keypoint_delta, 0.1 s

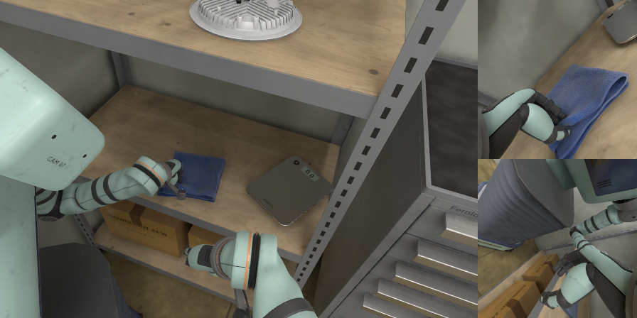R -17 598 259, 18 94 30, -95 9 30, 41, tips 12 13 104, 18 66 105, 3 66 106. L -133 723 554, 3 99 12, -22 12 -97, 14, tips 13 -24 105, 18 -48 107, 3 -52 105. Camera 752, 5 74 67, 100 -6 0

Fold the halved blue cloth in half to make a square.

R500500500496500501504500499t500500500i500500500m501500500 L499499497495504474507498526t500512500i499482499m500488500
